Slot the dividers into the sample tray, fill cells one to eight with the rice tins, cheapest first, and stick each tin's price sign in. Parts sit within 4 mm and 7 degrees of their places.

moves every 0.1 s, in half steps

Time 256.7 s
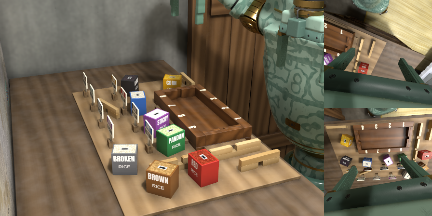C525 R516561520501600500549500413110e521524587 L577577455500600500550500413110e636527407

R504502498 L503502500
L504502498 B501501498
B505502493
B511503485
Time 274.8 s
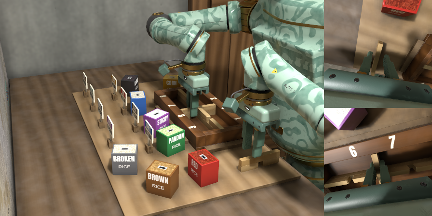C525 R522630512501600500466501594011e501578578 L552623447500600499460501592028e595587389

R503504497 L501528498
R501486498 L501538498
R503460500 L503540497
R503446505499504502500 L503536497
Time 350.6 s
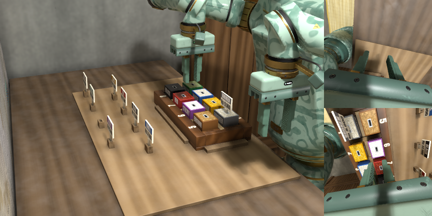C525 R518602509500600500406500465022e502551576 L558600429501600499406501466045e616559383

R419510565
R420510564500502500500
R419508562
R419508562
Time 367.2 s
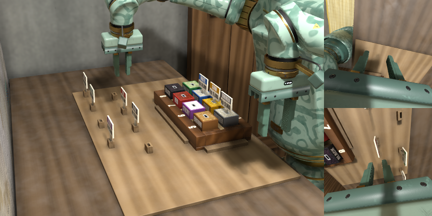C525 R467605531495598518406501467022e504547585 L558600429501600499406501466045e616558383

R394516508510498506500
R401520508509500508500
R420526505508500506500
R445530503
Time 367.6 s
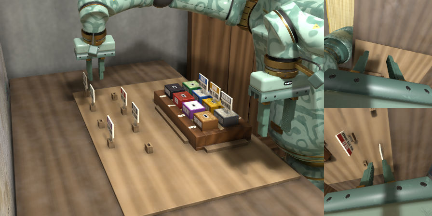C525 R448609532492597524406501467022e503549572 L558600429501600499406501466045e616558383

R470526501
hold
hold
R504502498
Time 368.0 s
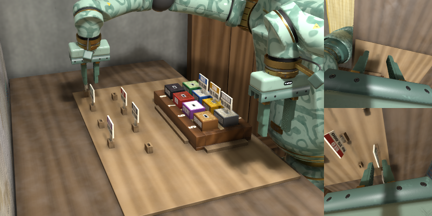C525 R445611533491597524406500467022e502552570 L558600429501600499406501466045e616558383

R504502498502500501500
hold
hold
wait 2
R504500501
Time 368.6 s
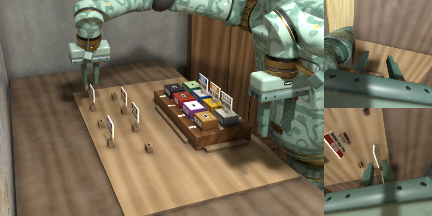C525 R445612532491596525406499467022e502552569 L558600429501600499406501466045e616558383

R506500502
hold
hold
hold
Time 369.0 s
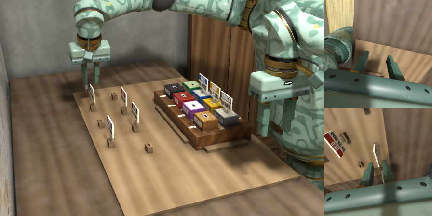C525 R445612533491596525406499467022e502552570 L558600429501600499406501466045e616558383

R504512498
R504524498
R504534498501500498500
R504536498
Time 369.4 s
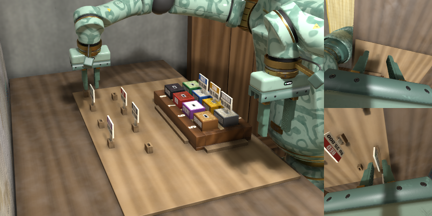C525 R445617533491596525406500466022e502554570 L558600429501600499406501466045e616558383

R506532500
R506524500
R503514500
hold
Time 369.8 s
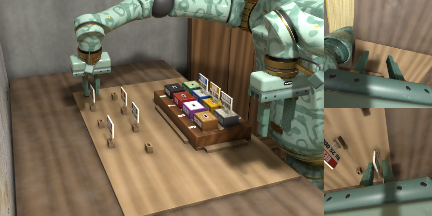C525 R445621533491596525406500467022e501557569 L558600429501600499406501466045e616558383

hold
R506500500500500500478
hold
hold
hold
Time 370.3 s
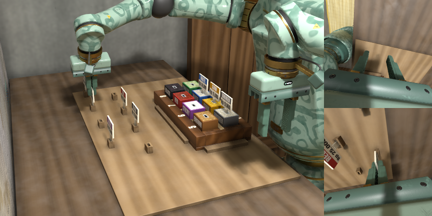C525 R445621533492596525406500466003e501557570 L558600429501600499406501466045e616558383

R504496498
R504484498
R506470500
R506460500
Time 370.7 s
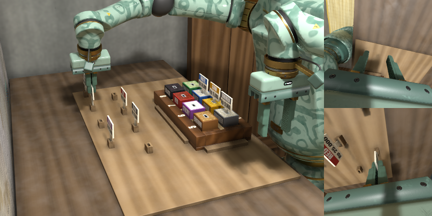C525 R445618533491596525406500467003e502555570 L558600429501600499406501466045e616558383

R506452500
R511436499
R521424500
R549428504
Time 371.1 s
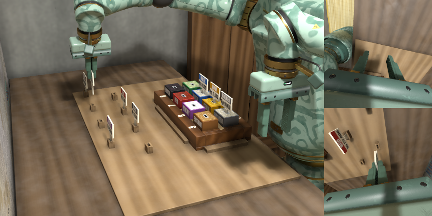C525 R446605533491596525406500467003e503548570 L558600429501600499406501466045e616558383

R577446508e511472562
R597472512
R606492511
R609502511500500497500
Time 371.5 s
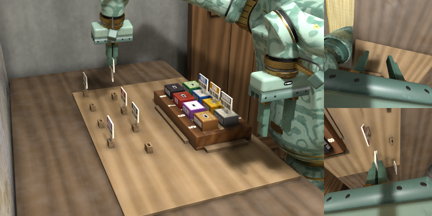C525 R464598535491596525406499466003e506541583 L558600429501600499406501466045e616559383

R610502509
R612502510
R612502510
R612504510
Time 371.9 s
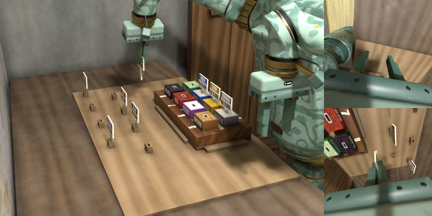C525 R486598538491597524406500466003e508541593 L558600429501600500406501466045e616559383

R610504509
R610502509501500498500
R610502509
R603506508
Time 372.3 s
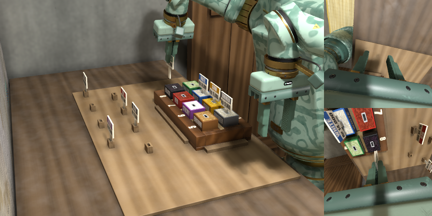C525 R508598541491597524406500466003e509541597 L558600429501600499406501466045e616559383

R594512506
R573520504
R548524502e493534515
R525518498500500497500e497528519
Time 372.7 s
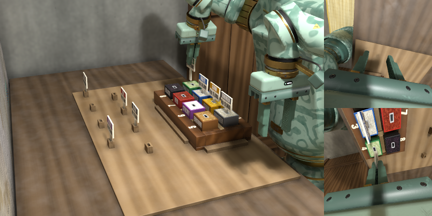C525 R523601543491597525406500466003e508544595 L558600429501600499406501466045e616559383

R510508498
R504502498
hold
hold
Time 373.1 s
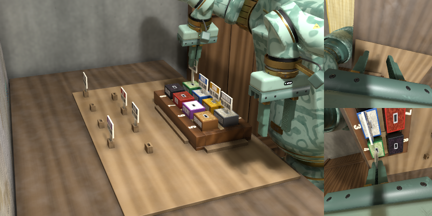C525 R524602543492597524406501466003e507545595 L558600429501600499406501466045e616559383

hold
R504502495
R502502494
hold
hold
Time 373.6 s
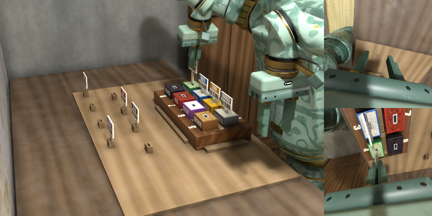C525 R524602543492597524406501466003e507545595 L558600429501600499406501466045e616559383

hold
R504502498
R505506497
R505510497
R503514497
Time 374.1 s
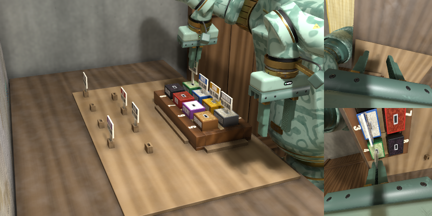C525 R524603543492597525406501466003e507546594 L558600429501600499406501466045e616559383

R503516497
R503518497
R504522498
R504526498
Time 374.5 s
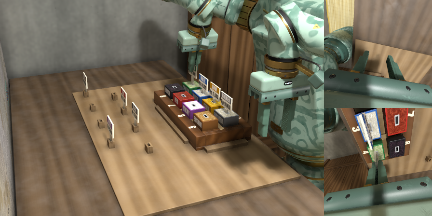C525 R524606543492597525406501466003e506548594 L558600429501600499406501466045e616559383

R504524498
R503518497
R503510497
hold
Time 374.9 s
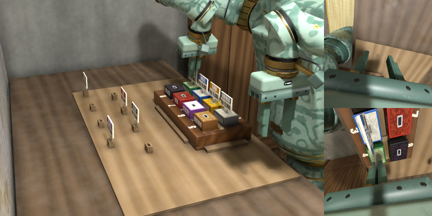C525 R524610543492597525406501466003e505550594 L558600429501600499406501466045e616559383

hold
R503502497500500500514
hold
hold
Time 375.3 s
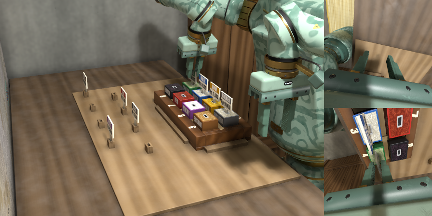C525 R524610543492597525406501466017e505550594 L558600429501600499406501466045e616559383

hold
R504490498
R504474498
R498456499
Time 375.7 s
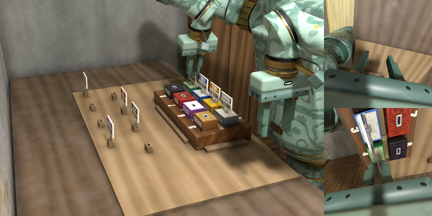C525 R524608543492597524406501466017e506549594 L558600429501600499406501466045e616559383

R490446499
R468452507497500500505
R436470511494500498500
R411492519494500498500
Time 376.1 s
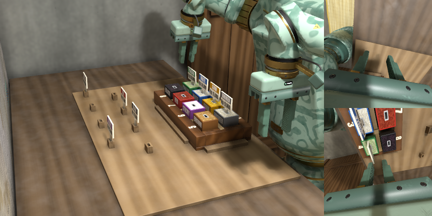C525 R516598544493597522406501466022e510544600 L558600429501600499406501466045e616559383

R401506521493500499500
R401512521493500499500
R399514520493500499500
R399514520493500499500
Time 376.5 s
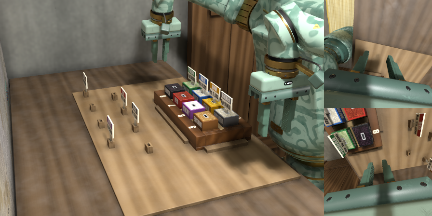C525 R495600549495598517406501466022e512546608 L558600429501600499406501466045e616559383

R399514520493500499500
R399516520492500501500
R399516520492500501500
R399516520493500499500
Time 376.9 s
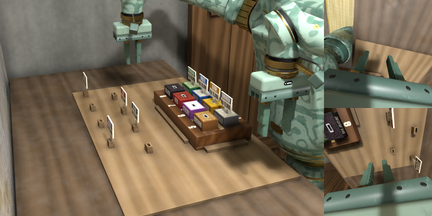C525 R474603553497599511406501466022e512549608 L558600429501600499406501466045e616559383

R399514520493500499500
R399516520492500501500
R399516520492500501500
R405518519493500499500
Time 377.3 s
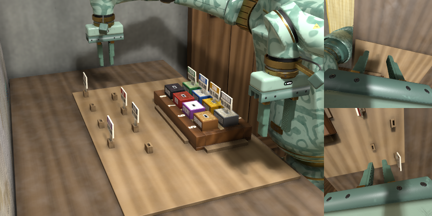C525 R452606557499600505406501466022e508551602 L558600429501600499406501466045e616559383

R413520516493500499500
R432524513494500500500
R454528508496500502500
R479526503
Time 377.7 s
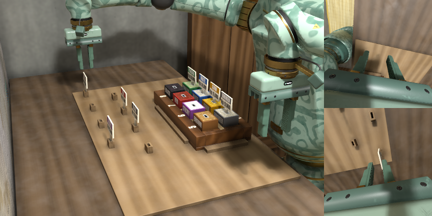C525 R436610561501600501406501467022e503555591 L558600429501600499406501466045e616559383

R496516499
hold
hold
R507500498500500500500
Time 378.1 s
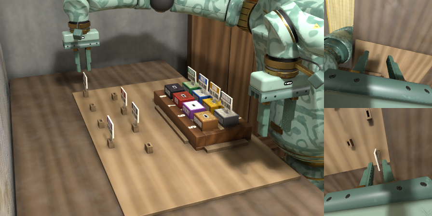C525 R435612561500600501406500466022e503556589 L558600429501600499406501466045e616559383

hold
hold
R507512501
R506524502
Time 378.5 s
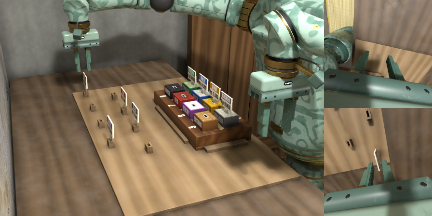C525 R435613561500600500406500466022e503556589 L558600429501600499406501466045e616559383

R506534502
R506536500
R507532498
R507524498
